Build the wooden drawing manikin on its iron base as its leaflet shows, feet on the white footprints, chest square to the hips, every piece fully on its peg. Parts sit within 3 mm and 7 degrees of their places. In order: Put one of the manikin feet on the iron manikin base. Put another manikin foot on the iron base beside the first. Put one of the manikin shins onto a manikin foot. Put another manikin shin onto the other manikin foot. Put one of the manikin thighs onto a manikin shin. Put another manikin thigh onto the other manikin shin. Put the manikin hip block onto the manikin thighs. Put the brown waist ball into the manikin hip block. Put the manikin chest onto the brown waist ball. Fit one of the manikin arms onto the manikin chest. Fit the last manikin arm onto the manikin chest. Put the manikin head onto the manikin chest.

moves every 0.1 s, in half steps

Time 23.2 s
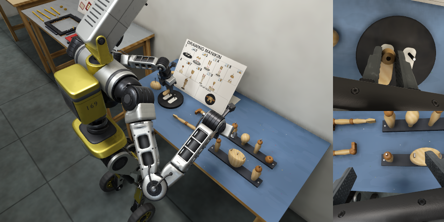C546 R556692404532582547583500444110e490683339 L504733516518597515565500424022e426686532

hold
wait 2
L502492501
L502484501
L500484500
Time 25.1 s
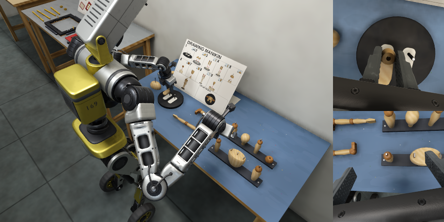C546 R556692404532582547583500444110e490683339 L504732516518597516565500424022e426686532

L500510500
L500500500
hold
hold
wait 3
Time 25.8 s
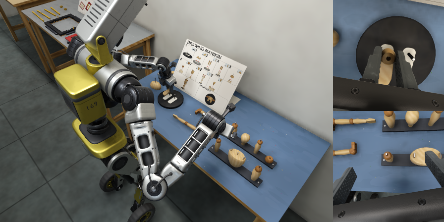C546 R556692404532582547583500444110e490683339 L504732516518597515565500424022e426686532

L500492500
L500484500
L502484501
L500490503
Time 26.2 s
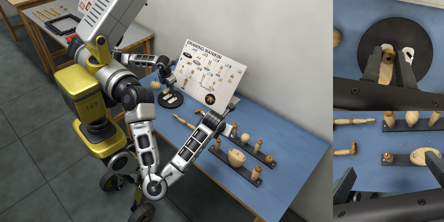C546 R556692404532582547583500444110e490683339 L504730517518597516565500424022e427685533

hold
L500498500
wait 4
L500502500
L500504500
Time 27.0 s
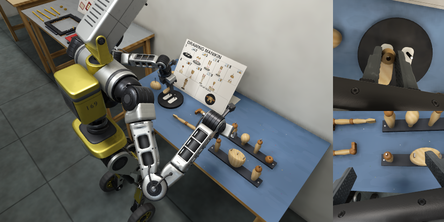C546 R556692404532582547583500444110e490683339 L504729517518597516565500424022e427685533

L500506500
L500506500
L500508500
L500510500
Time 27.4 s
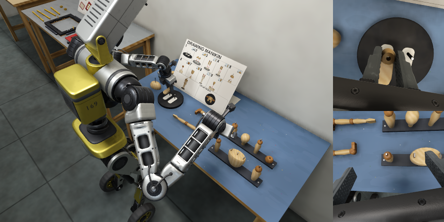C546 R556692404532582547583500444110e490683339 L504731517518597516565500424022e427685533

L500510500
L500510500
L500510500
L500514500
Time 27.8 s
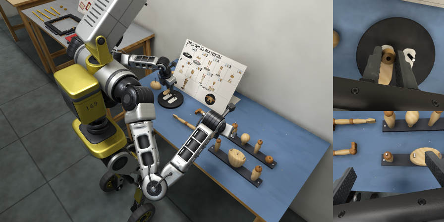C546 R556692404532582547583500444110e490683339 L504732517518597516565500424022e426686532

L500500500
hold
hold
hold
